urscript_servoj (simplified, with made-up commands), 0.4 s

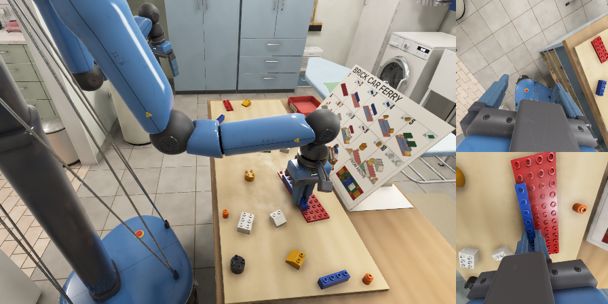R joints 34 14 86 0 -100 -103, 448 -462 37, 0 0 -100, 94 -35 0, 14. L joints 15 -3 129 0 -114 5, 412 304 160, 21 5 -98, 34 -94 2, 94. Torso joints 780. Base. Camera 27 -714 531, 46 65 -61, 82 -57 2
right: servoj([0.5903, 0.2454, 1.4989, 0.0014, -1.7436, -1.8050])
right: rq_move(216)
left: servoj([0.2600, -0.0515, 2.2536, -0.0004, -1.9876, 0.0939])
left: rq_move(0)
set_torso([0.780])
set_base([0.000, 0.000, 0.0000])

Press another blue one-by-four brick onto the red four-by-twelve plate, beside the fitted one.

right: servoj([0.5901, 0.2432, 1.4990, 0.0010, -1.7421, -1.8053])
right: rq_move(170)
set_base([0.000, 0.000, -0.0001])
